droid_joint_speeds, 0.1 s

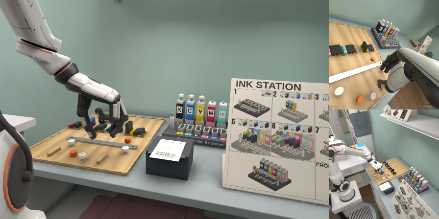R joints -29 -3 131 -66 66 92, 485 81 88, 1 -2 -100, 61 -79 2, 37, tips 21 37 177, 34 96 178, 9 96 178, -14 57 93, -30 55 85. Torso joints 472. Base. Camera -72 -251 347, 93 23 -28, 24 -97 2

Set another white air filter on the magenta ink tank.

[-0.44, 0.07, 0.07, 0.06, 0.38, 0.42, 0.73, 0.000, 0.000, 0.000, 0.000, 0.000, 0.000, 0.000, 0.000, 0.000, 0.000, 0.000, 0.000, 0.000, 0.000, 0.000, 0.000, 0.000, 0.000, 0.00]
